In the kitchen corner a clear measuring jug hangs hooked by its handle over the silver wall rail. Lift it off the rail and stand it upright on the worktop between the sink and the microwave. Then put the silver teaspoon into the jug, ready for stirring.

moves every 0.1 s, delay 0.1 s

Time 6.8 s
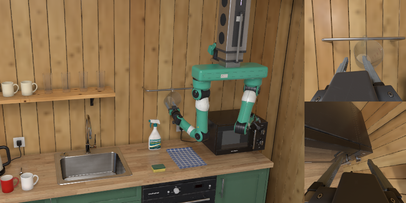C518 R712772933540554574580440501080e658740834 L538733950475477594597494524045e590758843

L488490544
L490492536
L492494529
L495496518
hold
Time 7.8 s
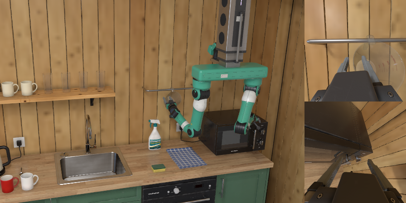C518 R712772933540554574580440501080e658740834 L534729965475478594597493524027e581757857

hold
hold
hold
hold
L502492493
L504483486
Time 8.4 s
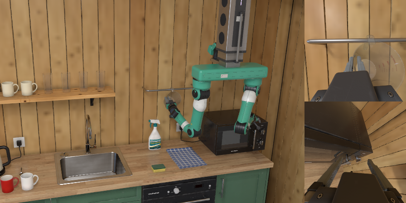C518 R712772933540554574580440501080e658740834 L534729965475478594597493524011e581757856

L508473473
L510468464
L513466456
L513467453501499500500
L508474454500498499500
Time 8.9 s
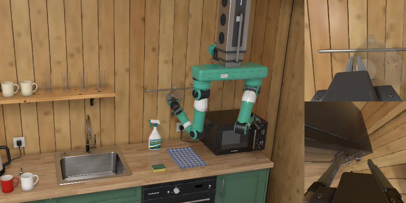C518 R712772933540554574580440501080e658740834 L538716950475479594597493525011e586758848

L501485457498496498500
L489503461496493496500
L478520463494490495500
L468535464492487493500
L461544463491485492500
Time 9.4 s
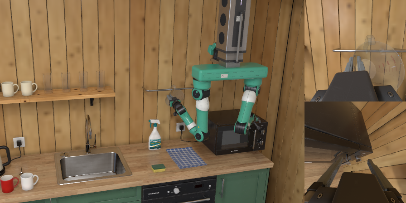C518 R712772933540554574580440501080e658740834 L535717934466486593594491533011e593758841

L458549463490484491500
L456552462489483490500
L456552463489483490500
L456553464488483489500
L456554467488484489500
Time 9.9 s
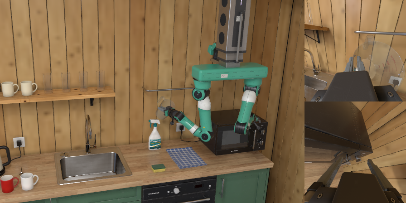C518 R712772933540554574580440501080e658740834 L517738918444506583582486556011e601756839

L455555470487484488500
L455557473487485488500
L455558476487485487500
L455559480486487486500
L454559485486487485500
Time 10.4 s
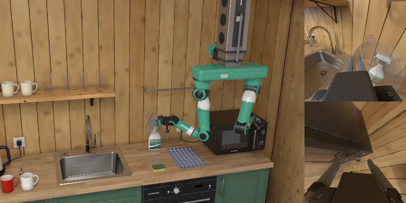C518 R712772933540554574580440501080e658740834 L499762906431531565564485575011e597757843

L454559490486488485500
L455559493486489484500
L456559496486490484500
L457558497486490484500
L463559498488491486500
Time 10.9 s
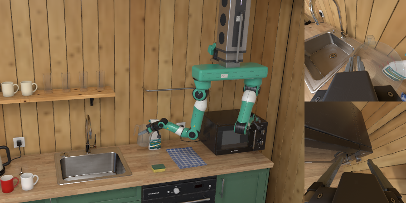C518 R712772933540554574580440501080e658740834 L477790901432561542546490588011e575757852

L470558498490493487500
L482551499493496491500
L491539500
L498524500
L500512501
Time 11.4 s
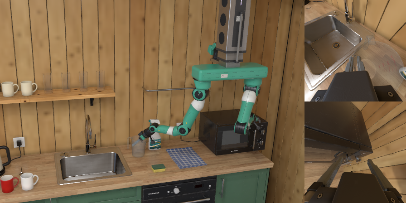C518 R712772933540554574580440501080e658740834 L469810900438572531539494592011e562754858

hold
hold
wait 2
L500503500501500499500
L500506500
L500509500502500499500
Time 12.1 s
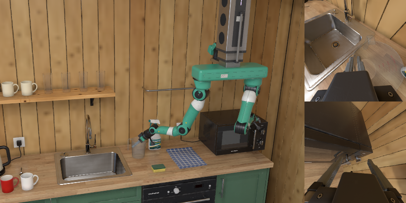C518 R712772933540554574580440501080e658740834 L469811901438572531539494592011e562753858

L500509500
L500509500501500499500
L501508500501500499500
L500506501
hold
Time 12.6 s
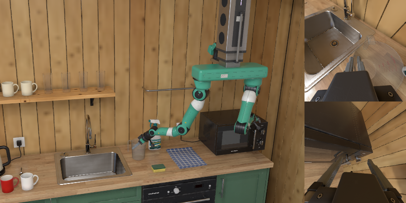C518 R712772933540554574580440501080e658740834 L469815901439572532539492592011e561753858

hold
hold
L501501500500500500515
hold
hold
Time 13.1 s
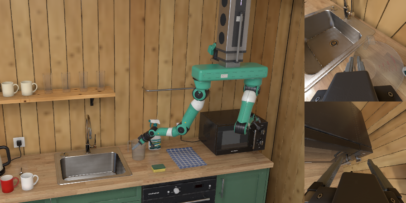C518 R712772933540554574580440501080e658740834 L469816901439573533539492592015e560753858

hold
L500498500501500501500
L502488498502500503500
L506476497504500506495
L513464495505501510500
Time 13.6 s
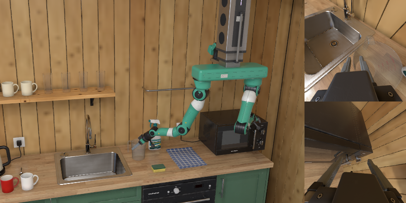C518 R712772933540554574580440501080e658740834 L469814901438571534539491591026e561753858

L520460494505504512500
L529466493503508511500
L537476494501512509500
L546488495498516508500
L552497495496519507500
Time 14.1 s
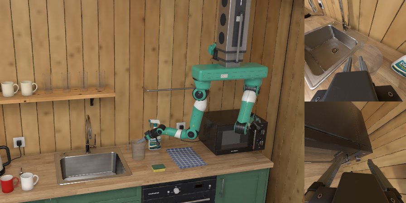C518 R712772933540554574580440500080e658740834 L483800898433559544551494586021e581758849

L555505496494521506500
L555511498494522504500
L555516499493522504500
L554518500493522503500
L553520500493521503500
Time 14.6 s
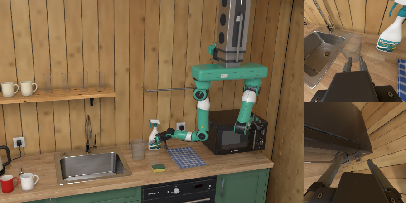C518 R712772933540554574580440500080e658740834 L504803897443560557573505568021e595758845

L549520501494520503500
L541519500495516502500
L531515500496512501500
L518508500498507501500
hold
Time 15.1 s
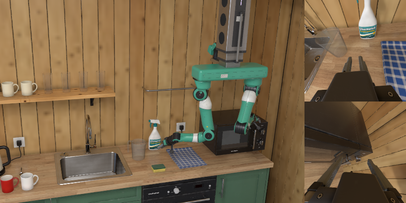C518 R712772933540554574580440501080e658740834 L522811897456563564587513547021e605756843

L502501500500501500500
hold
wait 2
B500502500
B500506500
B500512500
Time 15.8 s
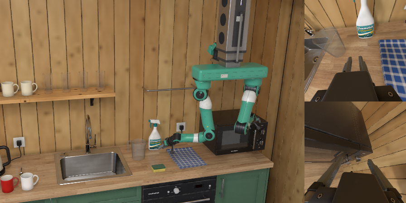C518 R712772933540554574580440501080e658740833 L523811897457563565588513546021e605756842

B500517500
B500522500
L500500500 B500527500
B500531499
B500536499
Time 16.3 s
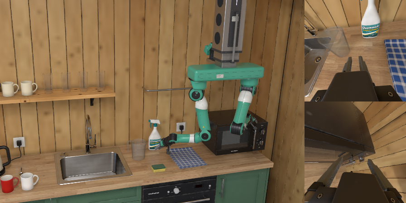C518 R704772930540554574580440501080e650740831 L514811894457563565588513546021e597756840

B500540500
B500544500
B500548500
B500552499
B500556499
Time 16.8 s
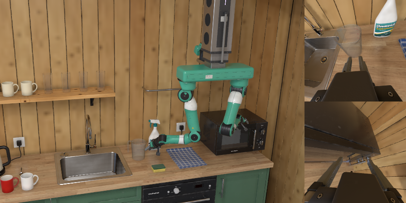C518 R684772924540554574580440500080e630740825 L495811888457563565588513546021e577756834

B500560499
B500563500
B500566500
B500568500
B500571499
